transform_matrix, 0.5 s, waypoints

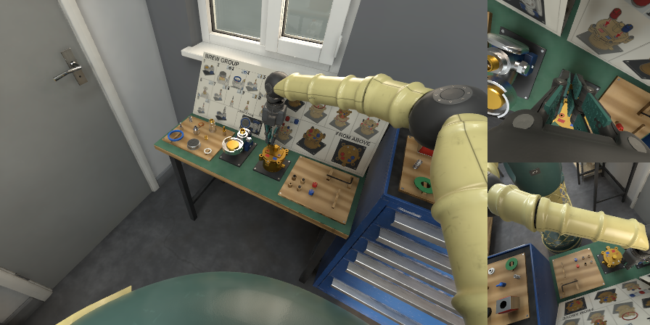R 805 268 839, -1 0 -100, 14 -99 0, 8. Camera 120 36 1473, 60 31 -74, 46 -89 0
matrix: 0.991 0.136 -0.007 0.805 0.136 -0.991 0.001 0.268 -0.007 -0.002 -1.000 0.839; gripper: 0.008

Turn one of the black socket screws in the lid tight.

matrix: 0.870 0.492 -0.004 0.802 0.492 -0.870 -0.004 0.276 -0.006 0.001 -1.000 0.839; gripper: 0.023
